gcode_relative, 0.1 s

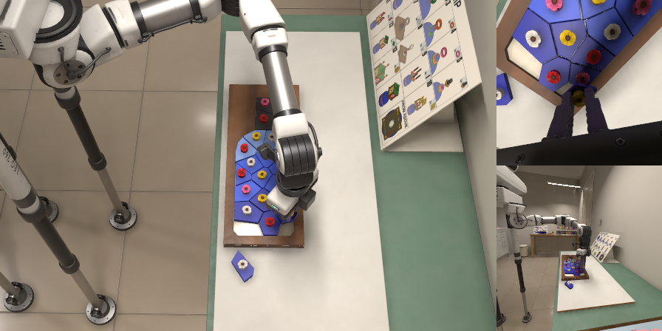R 697 -149 79, 0 1 -100, 53 85 1, 16. Base. Camera 680 -727 1246, -6 50 -86, 99 11 0

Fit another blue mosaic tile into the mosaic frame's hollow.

G91 G1 X-1.1 Y-5.1 Z-4.6 A0.2 B0.0 C-2.1 S0.2
